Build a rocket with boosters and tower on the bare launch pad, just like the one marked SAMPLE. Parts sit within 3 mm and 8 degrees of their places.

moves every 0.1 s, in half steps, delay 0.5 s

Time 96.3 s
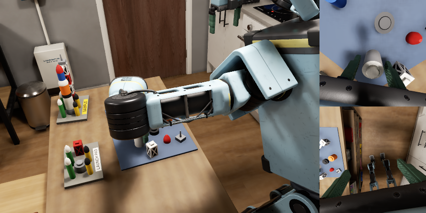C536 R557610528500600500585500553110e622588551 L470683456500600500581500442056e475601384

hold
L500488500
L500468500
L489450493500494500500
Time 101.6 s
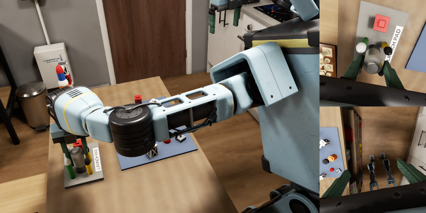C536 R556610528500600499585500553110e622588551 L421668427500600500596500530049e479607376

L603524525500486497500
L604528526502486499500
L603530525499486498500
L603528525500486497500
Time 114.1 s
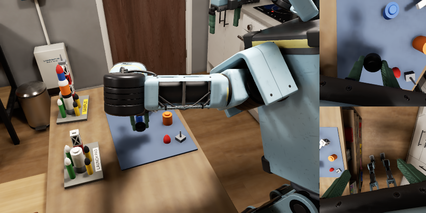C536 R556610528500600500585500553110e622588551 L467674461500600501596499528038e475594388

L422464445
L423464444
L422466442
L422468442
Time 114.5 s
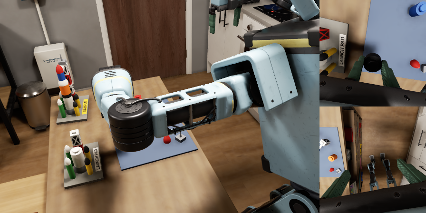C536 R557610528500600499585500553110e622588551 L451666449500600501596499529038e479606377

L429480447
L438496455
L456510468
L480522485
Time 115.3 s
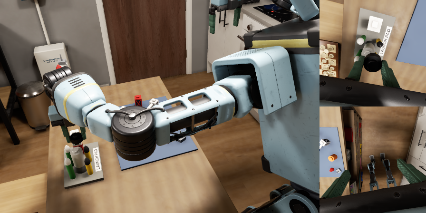C536 R556610528500600499585500553110e622588551 L422657427500600501596499529038e479607376

L501510502
L501520502
L500520500
L500514500
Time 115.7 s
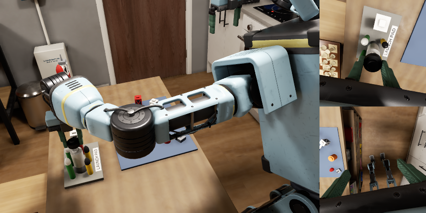C536 R557610528500600499585500553110e622588551 L421659426500600500596500529038e479606376

L500512500
L500512500
L499510498
L499508498
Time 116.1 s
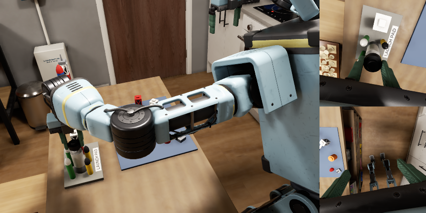C536 R556610528500600499585500553110e622588551 L421663427500600500596500529038e479606376

L500508500
L500508500
hold
hold
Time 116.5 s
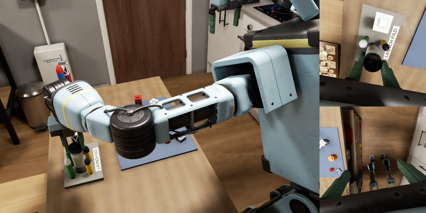C536 R557610528500600500585500553110e622588551 L421665427500600500596500529038e479607376

hold
L500502500500500500511
hold
L500502500
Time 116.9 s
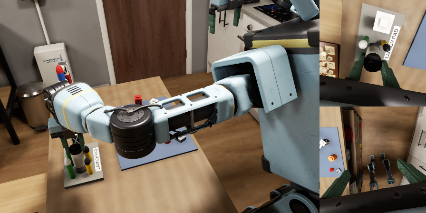C536 R557610528500600500585500553110e622588551 L421666427500600500596500529038e479606376

hold
hold
hold
L500478500
L504456502
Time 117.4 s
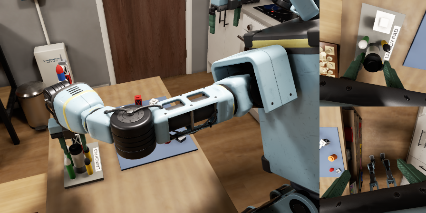C536 R556610528500600499585500553110e622588551 L421667426500600500596500529049e479607376

L521444516
L539446533
L558466549
L574494559
L577510563
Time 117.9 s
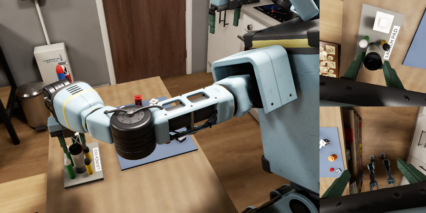C536 R556610528500600499585500553110e622588551 L421662427500600500596500529049e479607376

L577516563502500499506
L579520562
L579522562
L579522562e487454529
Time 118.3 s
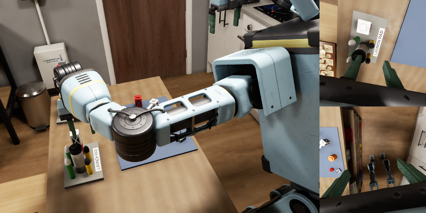C536 R557610528500600500585500553110e622588551 L433655436499600500596501529049e479608375

L580522564e487446541
L579524565e486444553
L577522563
L579522565
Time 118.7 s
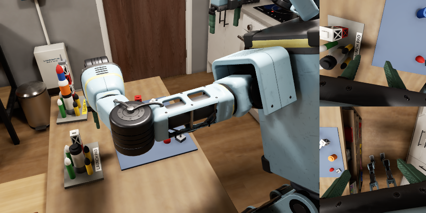C536 R557610528500600500585500553110e622588551 L450658450499600500596501529055e478602378

L579522565
L579522565
L577522563503500497500
L572520557
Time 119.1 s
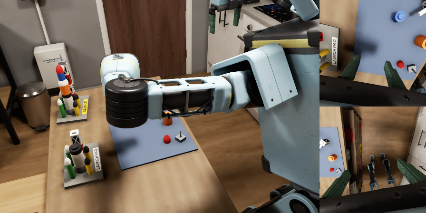C536 R557610528500600500585500553110e622587551 L468663464499600499596501529055e475590390

L566518552
L548514541
L533510528
L517506515
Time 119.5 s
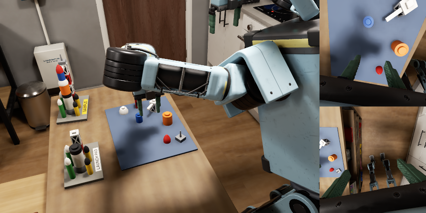C536 R557610528500600500585500553110e622588551 L485668477500600499596501529055e474580409

hold
hold
hold
L502526499
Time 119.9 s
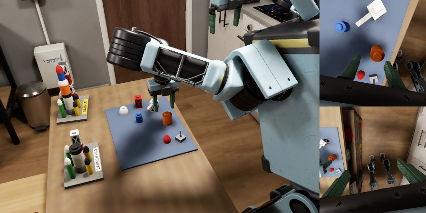C536 R557610529500600499585500553110e622588551 L496671486500600500596500529055e476577423

L503552497
L502558499
L500552500
L499540498
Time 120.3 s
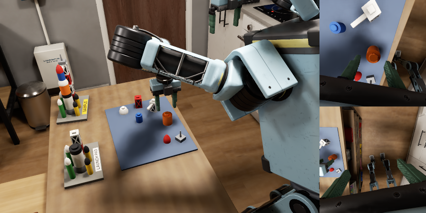C536 R557610528500600500585500553110e622588551 L497671486500600500596500529055e476577424

L500526500
L500512500500502500500
hold
hold
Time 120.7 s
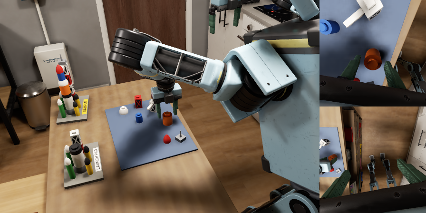C536 R556610528500600500585500553110e622588551 L497683486500600500596500529055e475582429

L500500500500500500460
L500500500500500500460
L500500500500500500460
L500500500500500500490
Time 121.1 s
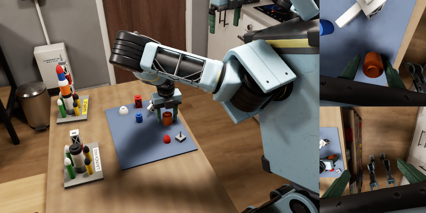C536 R557610528500600500585500553110e622588551 L497686486500600500596500529055e475583431

L500496500500500500490
L499480498500500500490
L491462492e498490468
L466452474
L442450454
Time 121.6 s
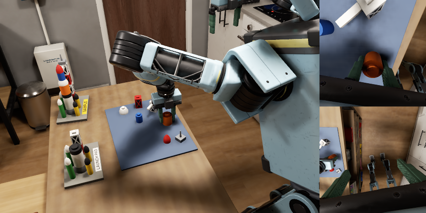C536 R557610528500600499585500553110e622588551 L497686486500600500596500529039e475583431

L429454444
L422460439
L421462438498498501500
L420464436
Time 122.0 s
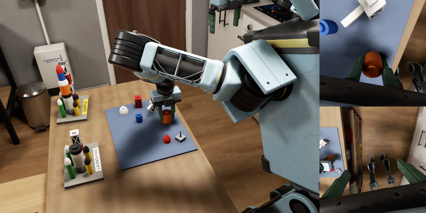C536 R557610529500600499585500553110e622588551 L495681485500600500596500528039e474581423

L420464436e510546414
L420464436e512554426
L418464438e512558436
L418464438e513558453
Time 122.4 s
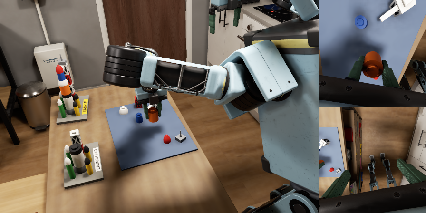C536 R556610528500600499585500553110e622588551 L479671473501600501596499529039e474584400

L420466436
L420466436
L418462438497500503500
L417464436
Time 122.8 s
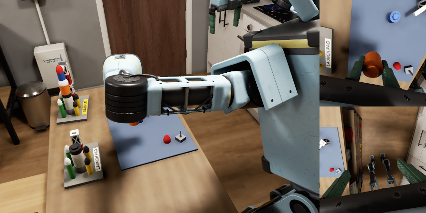C536 R557610528500600499585500553110e622588551 L462662459501600501596499529039e477596382

L417466436
L419472435
L426486441
L438502452
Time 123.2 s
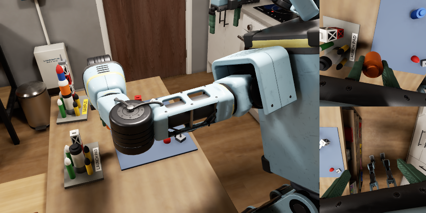C536 R557610528500600499585500553110e622588551 L444655445501600501596499528039e479606376

L460516470
L484522487
L495516497
hold
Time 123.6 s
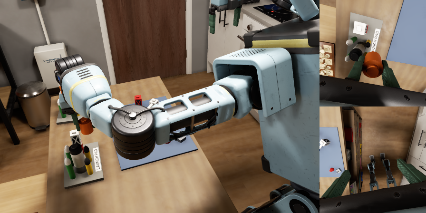C536 R557610528500600499585500553110e622588551 L427649432501600501596499528039e479606376

hold
hold
L503510500
L504520502
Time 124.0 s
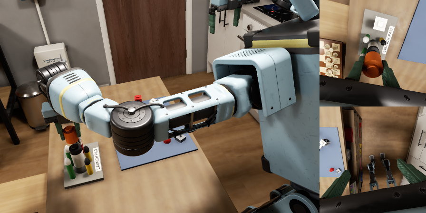C536 R556610528500600499585500553110e622588551 L420652426500600500596500528039e479605376

L503520500
L500516500
L500512500
L500510500
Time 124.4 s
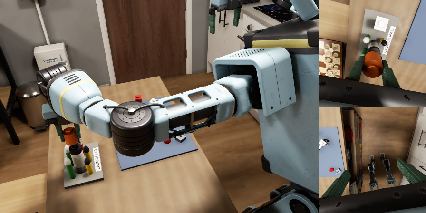C536 R557610528500600500585500553110e622588551 L420653426500600500596500529039e479605376

L500510500
L500510500
L500508500
L500506500
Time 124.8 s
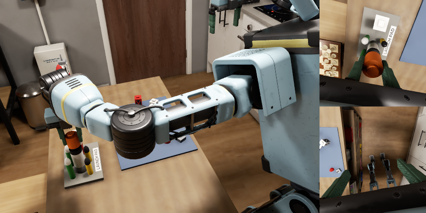C536 R556610528500600500585500553110e622588551 L421657426500600500596500529039e479606376

L500504500
hold
hold
L500502500499500498511
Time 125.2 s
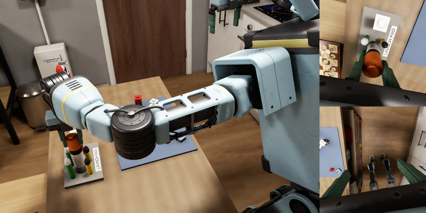C536 R556610528500600500585500553110e622588551 L421659426500600500596500529039e479607376

hold
hold
hold
hold
hold
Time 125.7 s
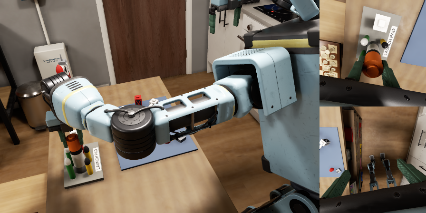C536 R557610528500600499585500553110e622588551 L421660427500600500596500529039e479606376

L500476500
L501450504
L508432519
L519430539500502500500
L531458567
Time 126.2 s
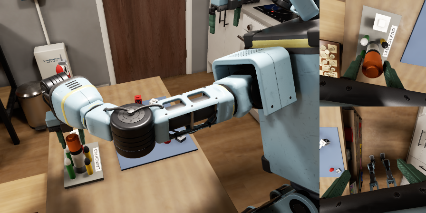C536 R557610528500600499585500553110e622588551 L421660427500600500596500529050e479606376

L541492588500504500500
L544516596500506500500e490458542
L544526596500506500496e487462554
L546532594502504499500e490458560
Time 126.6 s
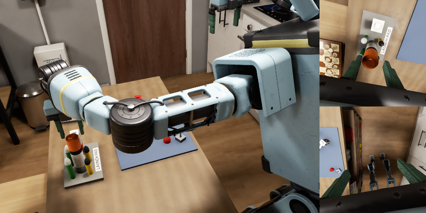C536 R557610528500600500585500553110e622588551 L423647431500600500596500528050e478600378

L545532597503504500500e492460566
L544534596503506500500e491472572
L546536594
L544534596503504500500
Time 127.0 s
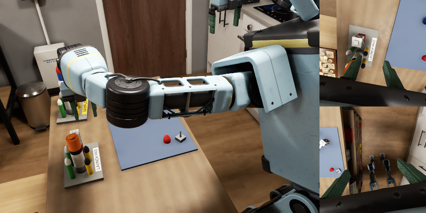C536 R557610528500600499585500553110e622588551 L432648451500600499597500524046e476589388

L544534596500506500500
L544532596500506500500
L545534597503506500500
L544534596503506500500
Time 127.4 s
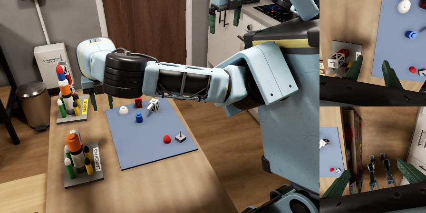C536 R557610528500600500585500553110e622588551 L442655471500600500598500521046e474582404

L544532593
L541530588501504502500
L537528581503504500500
L528520560502504499500
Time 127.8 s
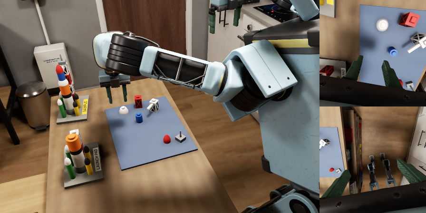C536 R557610528500600500585500553110e622588551 L452662493500600499599500517046e475581425

L520512540
L508506519e504512517
L502502506e498508501
hold
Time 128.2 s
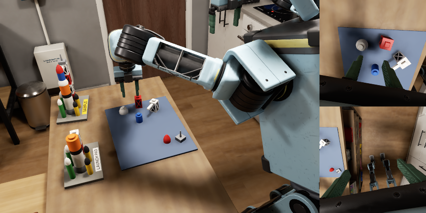C536 R557610529500600500585500553110e622588551 L461669512500600500599500514046e479584443

hold
L504526502
L508550504
L506558501
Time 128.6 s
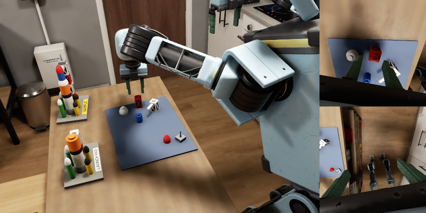C536 R557610528500600500585500553110e622588551 L464671517500600500599500513046e480587448

L503550500
L500538500
L500524500
L500512500
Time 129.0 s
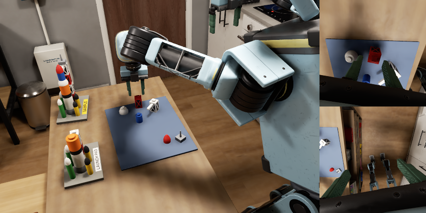C536 R557610528500600500585500553110e622588551 L465676518500600500599500513046e480589450

hold
hold
L500500500500500500460
L500500500500500500460
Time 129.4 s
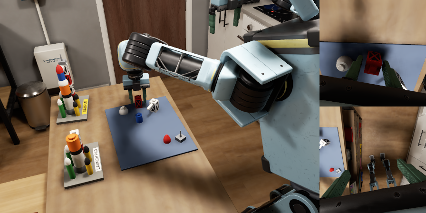C536 R557610528500600500585500553110e622588551 L465685518500600500599500514046e480594452

L500500500500500500464
hold
L500496500
L499482498
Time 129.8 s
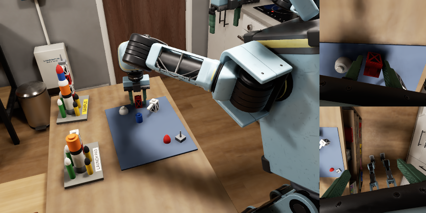C536 R557610528500600500585500553110e622588551 L465685518500600500599500514036e480594452

L494464492
L479454471500498500500
L463452448500496500500
L453454433500494500500
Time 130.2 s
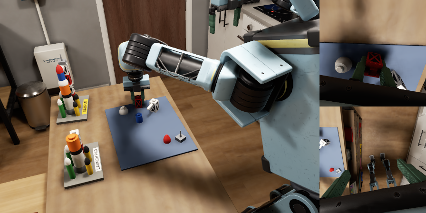C536 R557610528500600499585500553110e622588551 L465685518500600500599500514029e480594452

L451458427
L449462425499496498500
L447462425497494500500
L447462425498494501500
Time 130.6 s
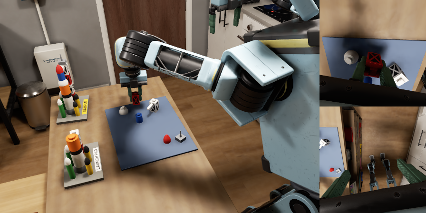C536 R557610529500600499585500553110e622588551 L461676512500600500599500515029e478589444

L447464425500496500500
L447464425500496500500
L447464425498494501500
L447464425497494500500
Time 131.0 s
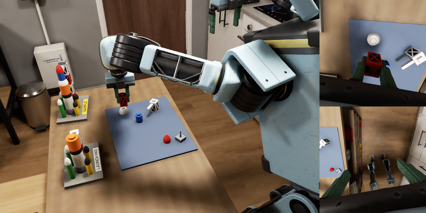C536 R557610528500600499585500553110e622588551 L449667495500600500598500519029e474585428

L447464425499496498500
L445466423500496500500
L445466423498494501500
L447468422
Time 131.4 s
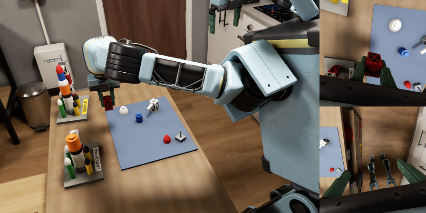C536 R556610528500600499585500553110e622588551 L437659478500600501597500522029e473584413

L448474424498496501500
L454490434500496500500
L464506449500496500500
L479518471
